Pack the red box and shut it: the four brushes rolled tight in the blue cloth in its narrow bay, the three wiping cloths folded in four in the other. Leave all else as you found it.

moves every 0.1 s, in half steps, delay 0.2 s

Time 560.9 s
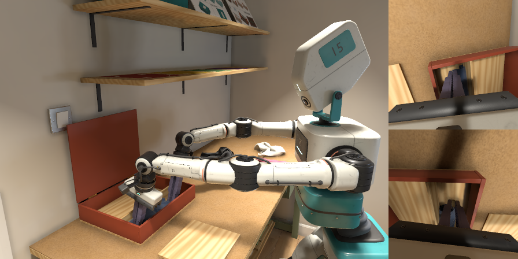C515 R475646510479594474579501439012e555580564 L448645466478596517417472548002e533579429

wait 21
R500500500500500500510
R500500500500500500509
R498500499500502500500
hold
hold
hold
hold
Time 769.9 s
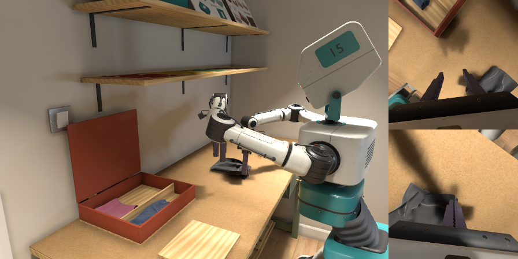C515 R563644578495600501485500401002e633572611 L527613550500600500466500594061e521558475

R552502478498492496500
R552502478499492497500
R553502479500492496500
R553500479499492494500
R551502480499492494500
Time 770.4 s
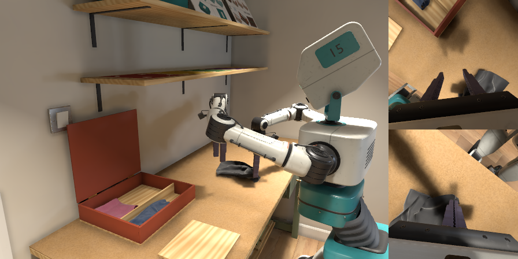C515 R576645571497600500493500400002e640572614 L527613550500600500466500594061e521558475

R541502484499492497500
R529500488
R516500494499498497500
hold
hold
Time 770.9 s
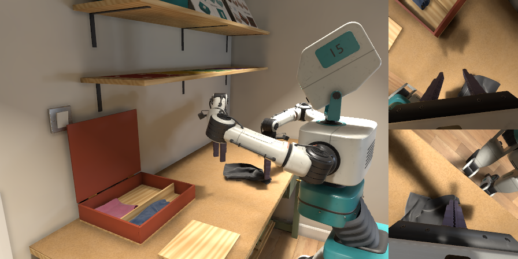C515 R588645566500600500500500400002e645572616 L527613550500600500466500594061e521558475

hold
hold
L507510507502506501500
L515520517506510502503
L525532528508516503500
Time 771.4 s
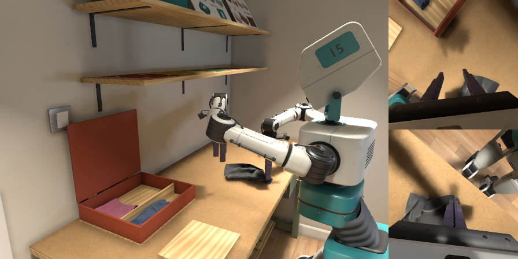C515 R589645566501600500500500400002e645572616 L528613550500600501467499594061e521558475

L529540533511520502506
L534546536511522502500
L533546538512522503500
L535546539512524503500e500520514
L532544535511522502503e501518513
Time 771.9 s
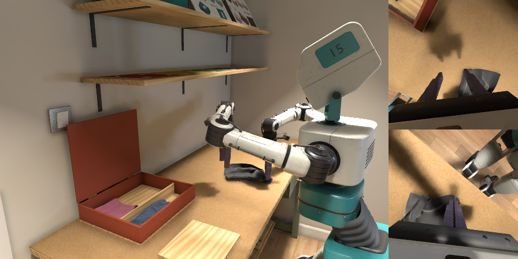C515 R589645566501600500500500400002e645572616 L535623558499600509484491598067e521563478

L527536529509518501500e501518510
L518526521507512500500
L510512511504506500500
hold
hold
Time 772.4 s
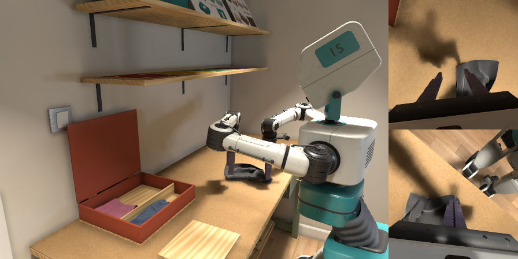C515 R589645566501600500500500400002e645572616 L542633565500599517500483599070e521568482

hold
hold
L501506503498502499496
L501514506496504500500
L504522509493504500496
L502526511490504501500
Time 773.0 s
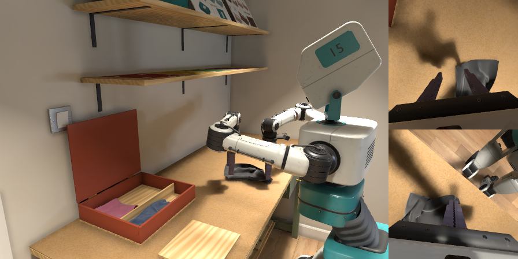C515 R589645566501600500500500400002e645572616 L543634566500599517501483599070e521569482

L502528511490506501496
L503528514493506500500
L503530514493504500500
L501530513490504501500
L502528511490506501496
